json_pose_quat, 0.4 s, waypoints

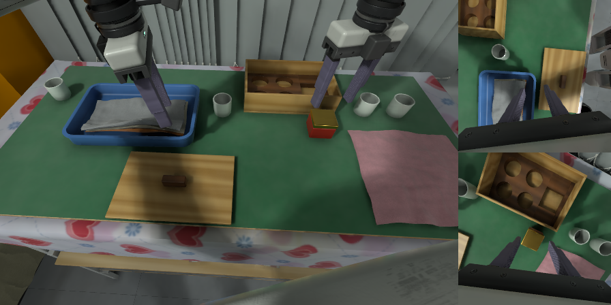R 494 -340 115, 1 2 -100, 2 -100 -2, 75. L 508 40 139, -2 -12 -99, -100 3 2, 50. Base. Head -12 53. Camera 142 -16 459, 58 -13 -80, -22 -98 0
{"right": {"position": [0.494, -0.340, 0.115], "rotation": [0.012, -1.000, -0.010, -0.005], "gripper": 0.075}, "left": {"position": [0.508, 0.040, 0.139], "rotation": [0.050, 0.695, -0.716, 0.038], "gripper": 0.050}, "base": [0.000, 0.000, 0.000], "head": [-0.217, 0.930]}

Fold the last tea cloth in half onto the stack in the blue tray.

{"right": {"position": [0.501, -0.346, 0.118], "rotation": [0.025, -0.989, -0.147, -0.018], "gripper": 0.071}, "left": {"position": [0.506, 0.013, 0.138], "rotation": [0.051, 0.696, -0.715, 0.040]}, "base": [-0.001, 0.000, -0.001]}
